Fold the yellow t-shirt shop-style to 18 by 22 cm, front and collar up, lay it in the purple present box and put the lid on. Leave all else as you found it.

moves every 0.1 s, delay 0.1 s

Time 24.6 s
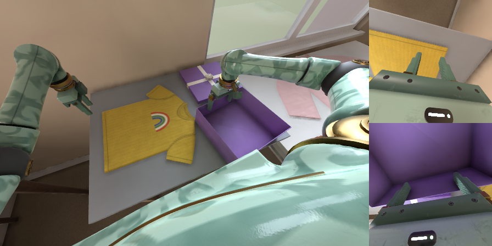C558 R543618348500600499412500452110e606553313 L397606332500600500463500593045e404567261 E475558

R505500516500506500500
R505499515500506500500
R504499513500506500500
R504500510501505500500
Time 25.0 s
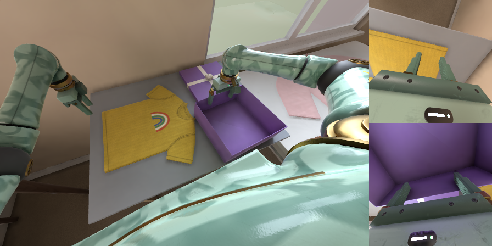C558 R545618356500600499408500460110e604553314 L397606332500600500463500593045e404567261 E475558

R503500507501503500500
R502499504
R501499502500501500500
hold
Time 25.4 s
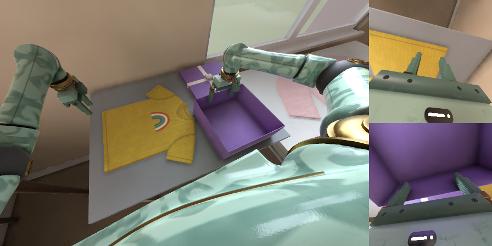C558 R546618358500600500407500463110e604553315 L397606332500600500463500593045e404567261 E475558

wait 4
R500499499
hold
hold
hold
R503500495500497500500
R507500490500494500500
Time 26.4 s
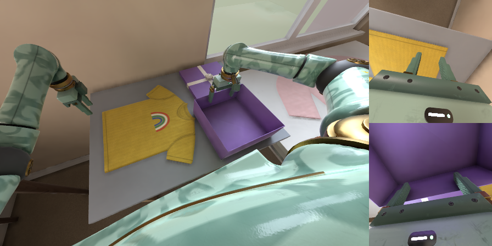C558 R546618358500600500407500464110e604553315 L397606332500600500463500593045e404567261 E475558

R511499484500490500500
R514499480500486500500
R514500482500484500500
R513500486500484500500
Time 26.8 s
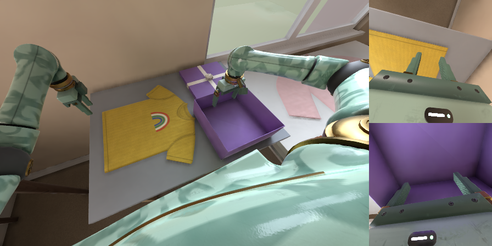C558 R550618352500600500413500451110e609551311 L397606332500600500463500593045e404567261 E475558

R511499488500483500500
R510499489500483500500
R510500491500484500500
R510500492499484500500
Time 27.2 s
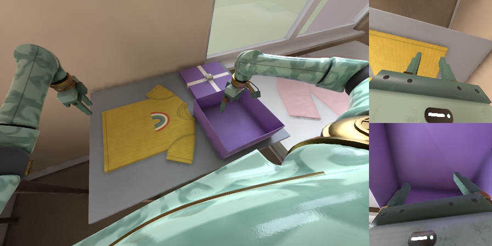C558 R555618347500600501428500430110e614549306 L397606332500600500463500593045e404567261 E475558

R510500493499484500500
R510499494500484500500
R509499494500483500500
R510499495500483500500
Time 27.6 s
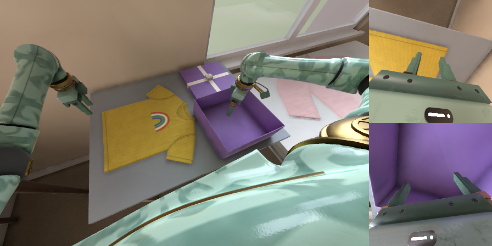C558 R560618344500600500447500415110e618546303 L397606332500600500463500593045e404567261 E475558

R510500495500484500500
R510500495500484500500
R510499495500484500500
R511499496500484500500
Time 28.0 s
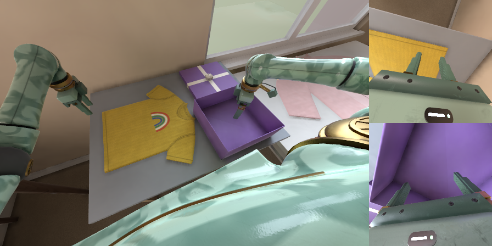C558 R564618342500600500471500404110e620544300 L397606332500600500463500593045e404567261 E475558

R511499497500483500500
R512499497500483500500
R513500497500484500500
R514500497500484500500
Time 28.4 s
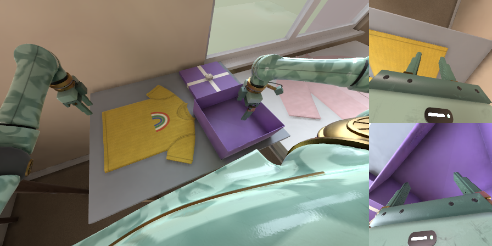C558 R569618341500600500496500400110e623541296 L397606332500600500463500593045e404567261 E475558

R514499498500484500500
R514499499500484500500
R514500499500484500500
R514499499500485499500
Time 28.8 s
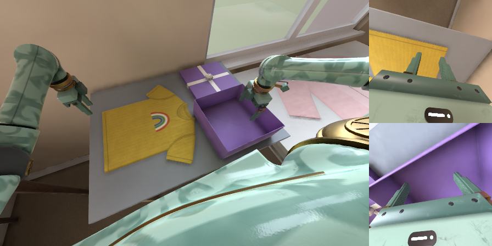C558 R575618340500600500520500402110e625537293 L397606332500600500463500593045e404567261 E475558

R511499500500488499500
R508500500500492500500
R510500502
R514499504
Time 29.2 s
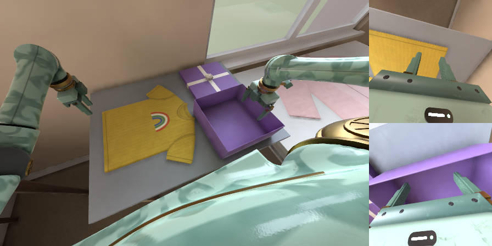C558 R580618340500600500538500407110e626535291 L397606332500600500463500593045e404567261 E475558

R516499505
R515499506
R514499506
R514500505
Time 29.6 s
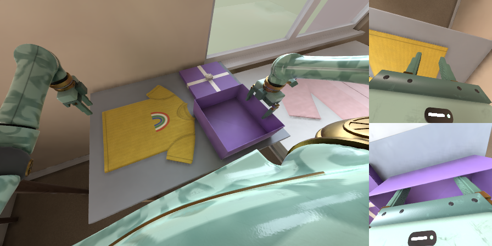C558 R586618342500600500538500408110e627534289 L397606332500600500463500593045e404567261 E475558

R514500505
R514499505
R513499505
R512500504
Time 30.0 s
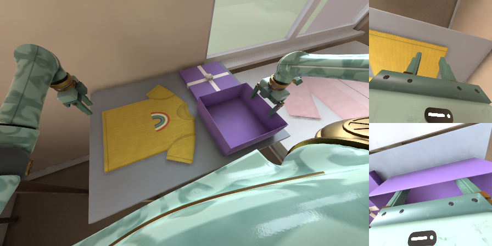C558 R592618345500600500538500408110e627533288 L397606332500600500463500593045e404567261 E475558

R510500503
R508499503500501500500
R506499503
R504500502
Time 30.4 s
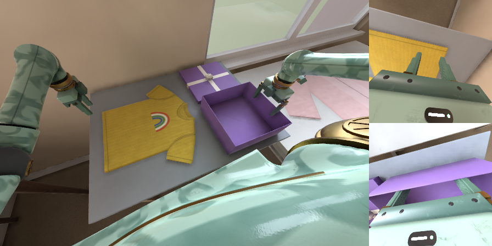C558 R596618346500600500538500407110e627532288 L397606332500600500463500593045e404567261 E475558

R503500501
hold
hold
hold
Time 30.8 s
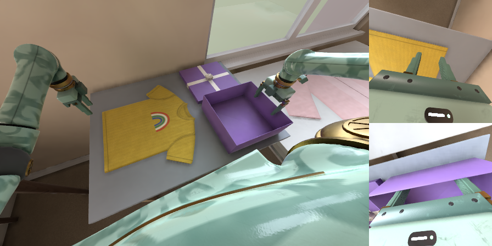C558 R597618347500600500537500407110e627532288 L397606332500600500463500593045e404567261 E475558

R498496499500500500460 L500499499500500500505
R496491499500500500460
R494485499500500500461
R492480499 L500500500
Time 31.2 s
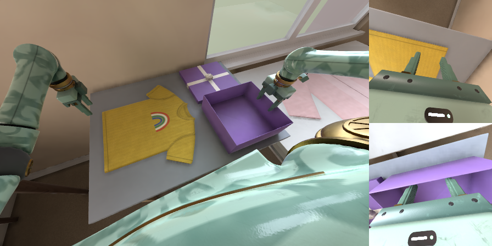C558 R596616347500600500537500407069e627532288 L397606332500600500463500593050e403567261 E475558

R487476500
R483475501
R477479502
R471485503
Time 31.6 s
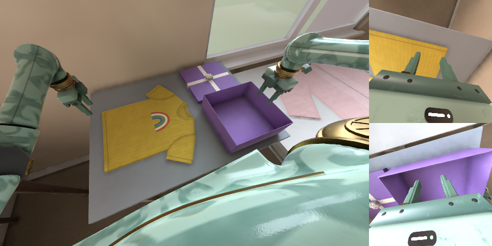C558 R590606347500600500537500407050e627531287 L397606332500600500463500593050e404567261 E475558

R465489505
R460490506
R457491507
R455493509
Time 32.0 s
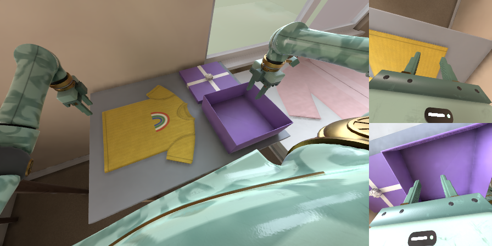C558 R574601350501600500537500407050e624537295 L397606332500600500463500593050e404567261 E475558

R452494510e475522531
R451495511e471517532
R451496510e468515531
R453497510e465515529
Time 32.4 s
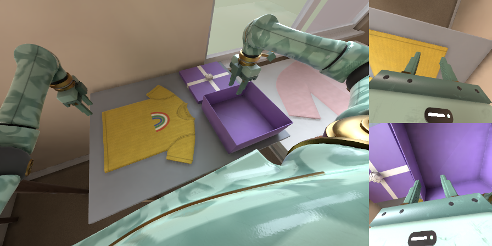C558 R554598354501600500537500407050e613546308 L397606332500600500463500593050e404567261 E475558

R454499509
R454501509 L501500499
R452503509 L501502499
R450505510 L502503500
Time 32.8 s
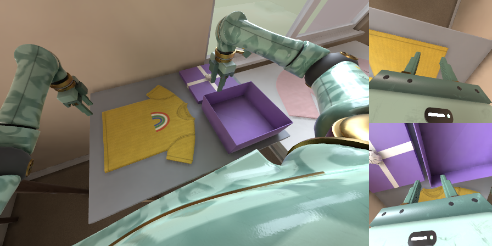C558 R533598358501600500537500407050e597552320 L398606332500600500463500593050e404567261 E475558

R450507510 L502505500
R451510510 L503506499
R454513510 L503508499
R458514509 L503509499
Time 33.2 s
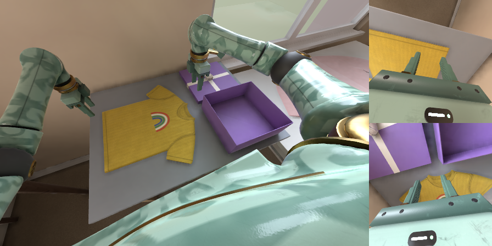C558 R511602363501600500537499407050e577555328 L399609332500600500463500593050e404568261 E475558

R465516508 L503510499
R472518506 L504512500
R479524505 L503516500
R485529504 L503521499
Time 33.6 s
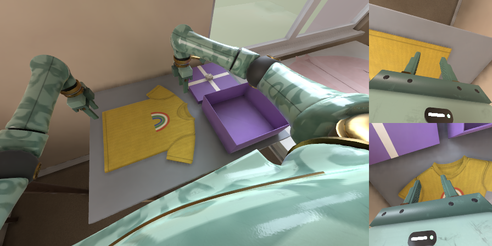C558 R497609366501600500537500407050e561559330 L400614332500600500463500593050e405570261 E475558

R490534503 L503525499
R493535502 L502526500
R496532502 L502523500
R499526501 L501519499
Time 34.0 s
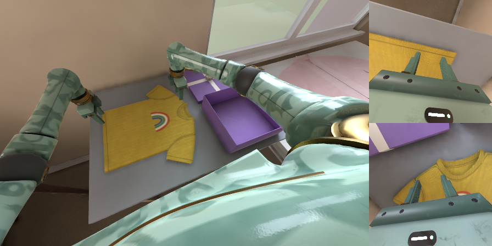C558 R492623367501600500537500407050e553566327 L401625332500600500463500593050e408574260 E475558

R500518500 L500513499
R501512500 L501508499
L501504500
hold
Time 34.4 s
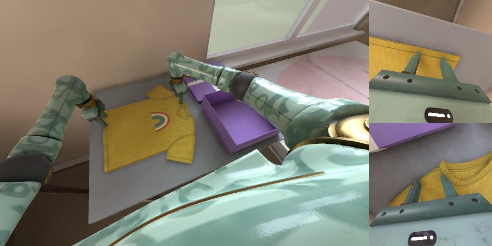C558 R492631368500600500537500407050e551569325 L401631332500600500463500593050e409575260 E475558

hold
R500500499 L500499499
R500501499 L500500499
R499504499 L500504499
R498507499 L500507500
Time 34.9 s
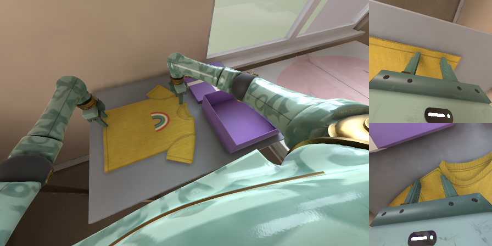C558 R492631367500600500537500407050e551570325 L401631332500600500463500593050e409576260 E475558

R498506499 L501506500
R500504499 L501503500
L500503499
R500503500
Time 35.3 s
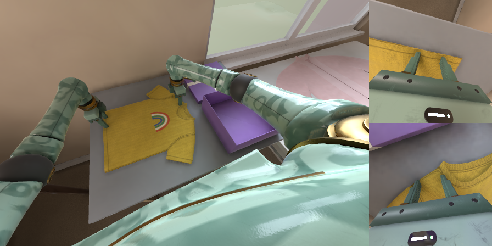C558 R491633367500600500537500407050e550571325 L401633332500600500463500593050e409576260 E475558

hold
hold
hold
R501502500
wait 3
R500502500500501500492 L500503499500500500492
hold
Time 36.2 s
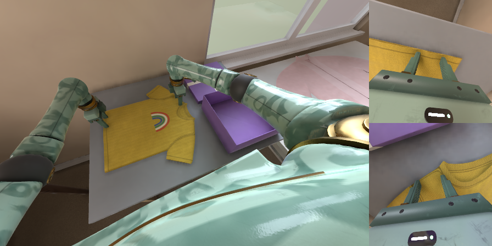C558 R491633367500600500537500407050e550571325 L401633332500600500463500593050e409576260 E475558

R501503500500500500492
L500502499500500499492
R501502500500500500492
L500503500500500500492
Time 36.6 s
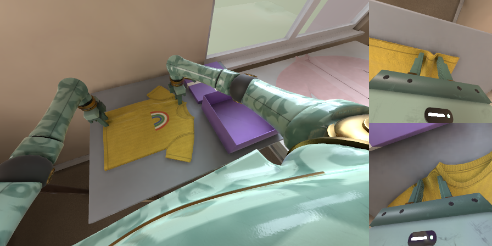C558 R491633367500600500537500407027e550571325 L401633332500600501463500593034e409576260 E475558

R501503500500500500492
L500503499499500500492
R501502500500500499492
L500502500500500500492
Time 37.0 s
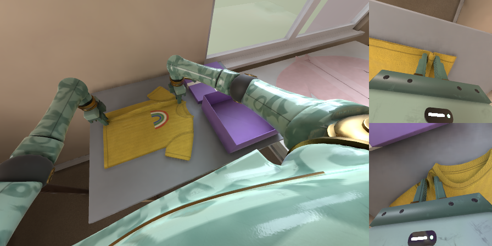C558 R491633367500600500537500407012e550571325 L401633332500600500463500593019e409576260 E475558

R500503500500500500495
L500503499500500500495
R501503500500500500497
L500503499500500500497
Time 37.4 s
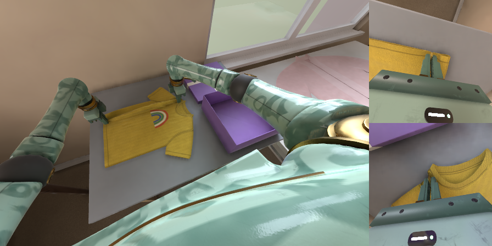C558 R491633367500600500537500407004e549571325 L401633332500600501463499593004e409576260 E475558

R501502500
hold
R501503500
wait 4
R501502500
L500502500
hold
R501503500 L500503499
hold
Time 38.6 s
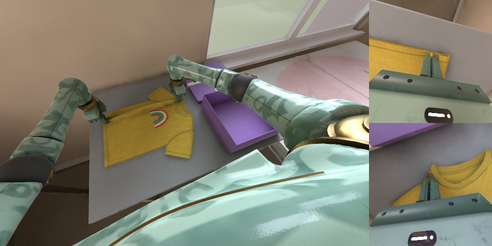C558 R491633367500600500537500407004e550571325 L401632332500600501463499593004e409576260 E475558

hold
hold
R501502500
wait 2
R501500500 L499501500
R500498500 L499498500
R500495501501500500500 L499495500
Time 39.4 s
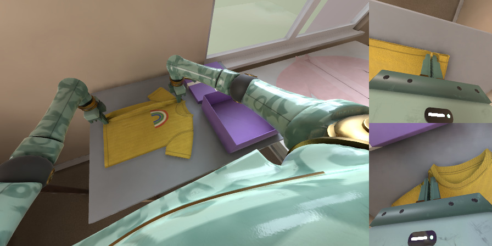C558 R491633367500600500537500407004e550571325 L401632332500600501463499593004e409576260 E475558

R500490500 L499491499
R500486500501500500500 L499487499501500501500
R499484500502500501500 L499484500502500501500
R499482501502500501500 L498482501502500501500
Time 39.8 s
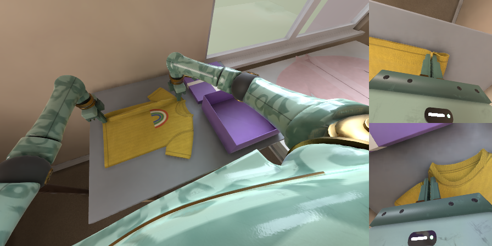C558 R491629367500600501537501407004e551569326 L401629332500600501463499593004e408576259 E475558

R498478502502500501500 L498479502502500501500
R498474502502500501500 L498475502502500501500
R498473502503500501500 L497473502502500501500
R497471503504500501500 L496471503503500501500
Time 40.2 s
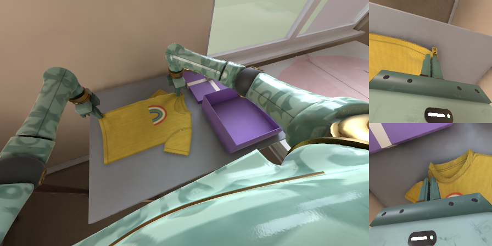C558 R490620368498600505537505407004e553566327 L400620333498600505463495593004e406574258 E475558

R497470504504500501500 L496470504504500501500
R496470505504500502500 L497471505505500502500
R496471506505500502500 L496471506505500502500
R496470507505500502500 L495470507505500502500
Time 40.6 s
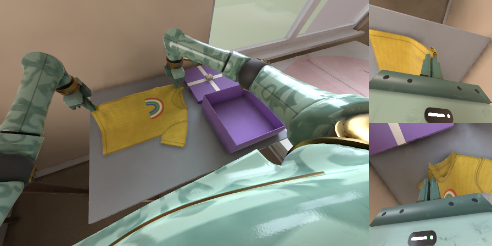C558 R489607370496599511537512408004e555561329 L398607335496599511464489592003e403571259 E475558

R495470508505500502500 L495471508505500502500
R494471508506500502500 L494471509506500502500
R494471509506500502500 L494471509506500502500
R494470510506500502500 L494470509505500503500
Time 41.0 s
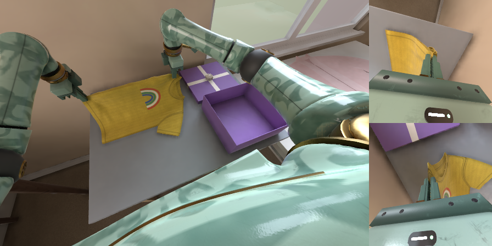C558 R486595373493598519536520409004e554555331 L396595338493598518464480591003e401566260 E475558

R494470510506500502500 L494470510505500503500
R494471510506500503500 L495471511506500502500
R494471510506500503500 L495471511506500502500
R495471511506500502500 L494470511506500503500
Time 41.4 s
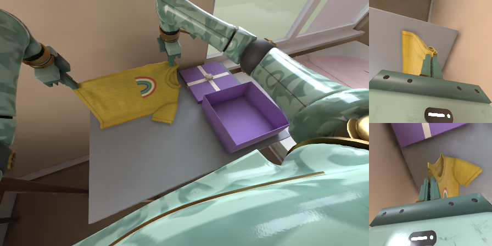C558 R484582378490596527535529411004e552549332 L393582343490596526465472589003e401559263 E475558

R495470511506500502500 L494471511506500503500
R495471511506500502500 L495471511506500502500
R495471511506500502500 L495471511506500502500
R495470511506500503500 L495470512507500503500
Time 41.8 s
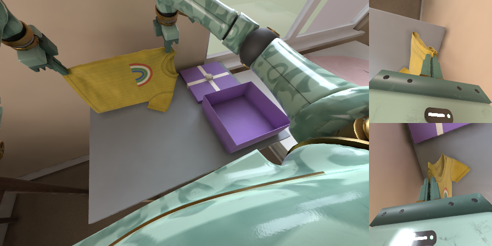C558 R481569383487593535534537414004e550543333 L391569348487593534466464587003e401552265 E475558

R495471511507500503500 L495471511507500503500
R495472511507500503500 L495471511507500503500
R495472511507500503500 L494473511507500503500
R495475510506500502500 L495475510506500503500
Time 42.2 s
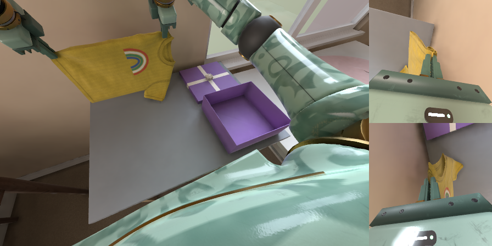C558 R479557388483589543533546418004e547537333 L389557353483589542468454583003e402545267 E475558

R496477509505500502500 L496477509505500502500
R497481507505500502500 L497481508505500502500
R498484506504500502500 L497484507505500502500
R498487505503500501500 L497486505
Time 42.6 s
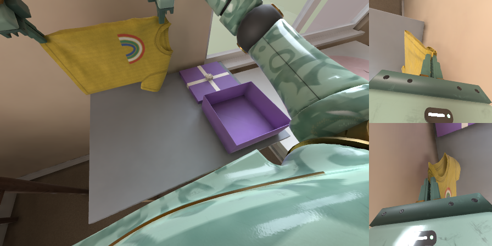C558 R477547392480585550531553421004e544533332 L387547357480585549469447579003e403539269 E475558

R498489504503500501500 L497489504502499501500
R498492503 L499492503502499501500
R499494502502500500500 L500495502502500501500
L500497500
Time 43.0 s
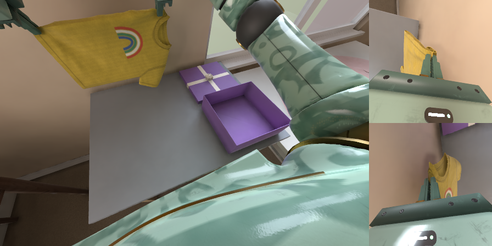C558 R476543394479582553531557423004e543531332 L386543359479583552469444577003e404535270 E475558

hold
hold
hold
hold
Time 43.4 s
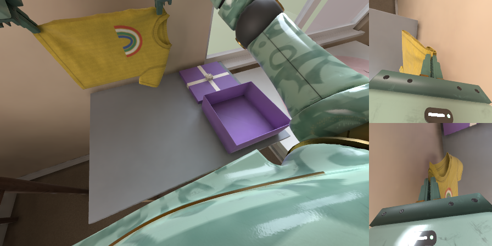C558 R476542395479582554531557424004e542530332 L385542360479582553470443577003e404535269 E475558

hold
L500499500
hold
hold
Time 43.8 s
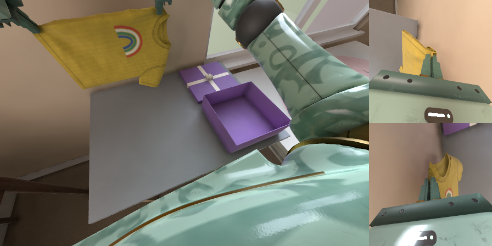C558 R476542395479582553531557424004e542530332 L385542360479582553470443577003e404535270 E475558

hold
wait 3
R501501498 L501501497
R501503496 L501503495
R501506494499500501500 L501506493500500499500
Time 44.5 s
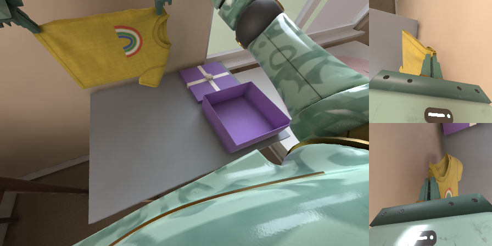C558 R476542394479582553531557424004e543531332 L386542360479582553470443577003e404536269 E475558

R502508491 L501508491
R503511488 L502512488
R504514485499500500500 L504514484499500500500
R504516483 L505515482
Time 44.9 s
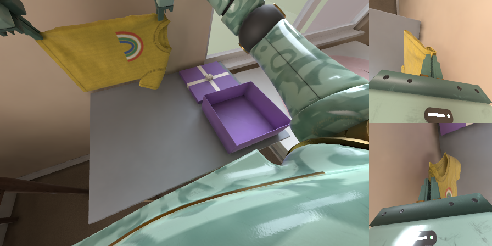C558 R476546391479582553530557423004e546534333 L386546356479582553470443577003e401542267 E475558

R506517482499500499500 L506516481499500499500
R507517481 L507517480
R507516479 L507517479
R507515479499500500500 L508516479499500500500
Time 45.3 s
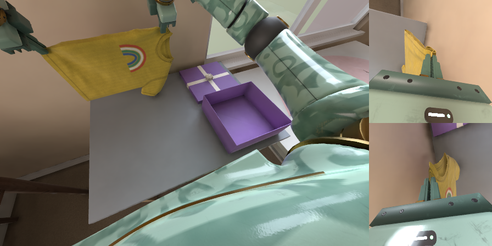C558 R479554383479583552530556423004e553539333 L389554348480583552469444577003e396552262 E475558

R508516480 L508516479
R508516480 L508516479
R508516479499500499500 L508516480499500499500
R507516479 L508516480
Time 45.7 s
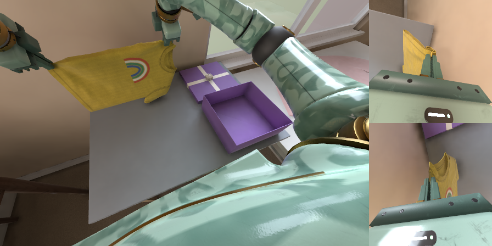C558 R482561374479583551530555422004e559544333 L392561339480583552469445577003e392560255 E475558

R507516480 L508517480
R508516481499500500500 L508517480499500500500e496515485
R508517481 L508517480e497514486
R507517481499500500500 L507517481499500499500e495513484
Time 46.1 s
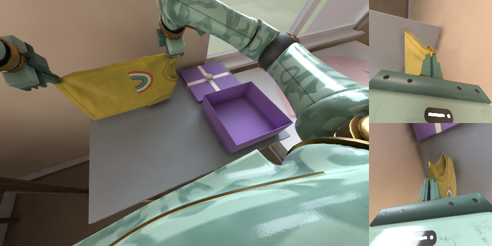C558 R485568366480584550531554422004e565547332 L395568331480584551469446578003e390566248 E475558

R507517481499500499500 L507517481e495511484
R507517481499500499500 L507517481499500500500e496511484
R507517481 L508518480498500500500e497511484
R508518481499500500500 L508518480
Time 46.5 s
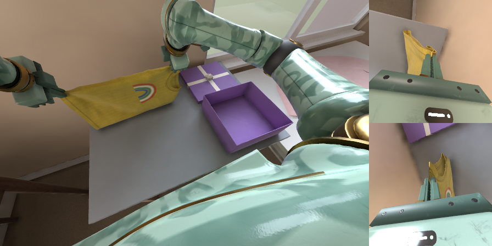C558 R488576358480585549531553421004e569550331 L398576323481585550468447578003e388572240 E475558

R507518481 L508517481
R507518481499500499500 L508517482
R507517481 L507518482499500499500
R508518481 L507518481
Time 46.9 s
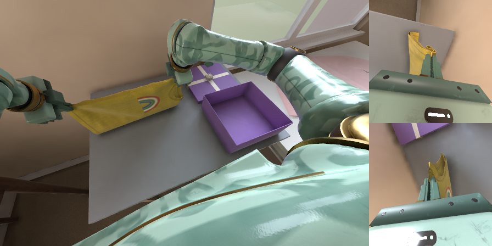C558 R491584350480585548531552421004e573554329 L402584314481585549468448579003e386577233 E475558

R508518482499500500500 L507518481
R507518482 L508518482499500500500
R507518482499500499500 L508518482e502510483
R507519481 L507518482499500500500e503511482
